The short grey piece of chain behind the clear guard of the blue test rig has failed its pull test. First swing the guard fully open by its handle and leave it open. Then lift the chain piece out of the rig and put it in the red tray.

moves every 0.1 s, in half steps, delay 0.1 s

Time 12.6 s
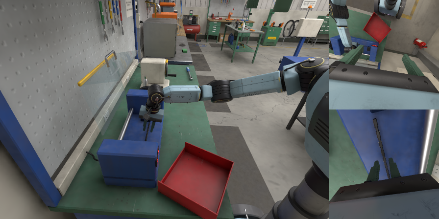C534 R481640418482598501402482506027e565584421 L544499339499600500495500400110e583482288

R496532500
R496524500
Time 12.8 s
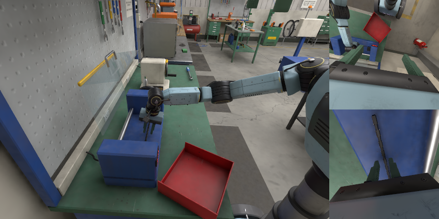C534 R480645419482598501402482506027e564585419 L544499339499600500495500400110e583482288

R496518500
R497512499500500500500
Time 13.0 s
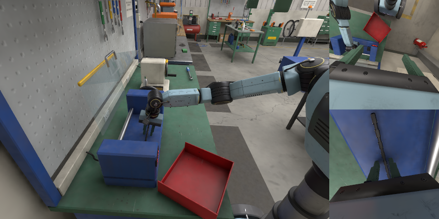C534 R480647419482598501402482506027e564585418 L544499339499600500495500400110e583482288

R498510501
hold
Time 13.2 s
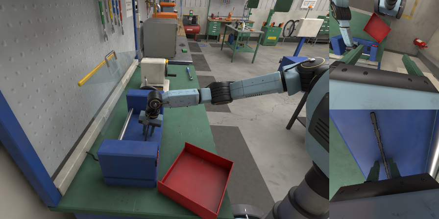C534 R480648419482598501402482506027e563584417 L544499339499600500495500400110e583482288

R498510501500500500473
hold
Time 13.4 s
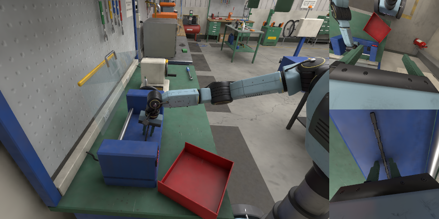C534 R480648419483598501402482506027e563584417 L544499339499600500495500400110e583482288

R497510499
hold
